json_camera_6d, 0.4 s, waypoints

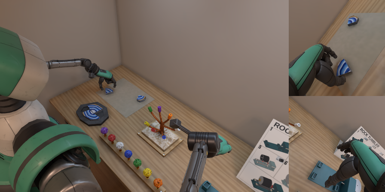R 210 204 731, 1 76 66, 70 -47 53, 96, tips 15 -12 123, 21 106 124, 4 106 125, -13 107 122, -28 104 102. L -226 -55 1372, 3 75 66, -95 22 -21, 41, tips 15 -8 124, 15 -86 125, 7 -44 74, -10 -40 66, -21 -40 59. Base. Camera 1678, -1 -76 -66
{"right": {"position": [0.210, 0.204, 0.731], "rotation": [-0.713, -0.453, 0.534, 0.701, -0.474, 0.533], "gripper": 0.096, "thumb": [0.015, -0.012, 0.123], "index": [0.021, 0.106, 0.124], "middle": [0.004, 0.106, 0.125], "ring": [-0.013, 0.107, 0.122], "little": [-0.028, 0.104, 0.102]}, "left": {"position": [-0.226, -0.055, 1.372], "rotation": [0.303, 0.622, -0.722, -0.953, 0.219, -0.212], "gripper": 0.041, "thumb": [0.015, -0.008, 0.124], "index": [0.015, -0.086, 0.125], "middle": [0.007, -0.044, 0.074], "ring": [-0.010, -0.040, 0.066], "little": [-0.021, -0.040, 0.059]}, "base": [0.000, 0.000, 0.000]}

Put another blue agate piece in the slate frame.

{"right": {"position": [0.210, 0.204, 0.731], "rotation": [-0.713, -0.453, 0.534, 0.701, -0.474, 0.533], "gripper": 0.096, "thumb": [0.015, -0.012, 0.123], "index": [0.021, 0.106, 0.124], "middle": [0.004, 0.106, 0.125], "ring": [-0.013, 0.107, 0.122], "little": [-0.028, 0.104, 0.102]}, "left": {"position": [-0.227, -0.039, 1.386], "rotation": [0.302, 0.623, -0.722, -0.953, 0.217, -0.211], "gripper": 0.030, "thumb": [0.015, -0.015, 0.124], "index": [0.015, -0.077, 0.125], "middle": [0.007, -0.044, 0.074], "ring": [-0.010, -0.040, 0.067], "little": [-0.021, -0.040, 0.060]}, "base": [0.000, 0.000, 0.000]}
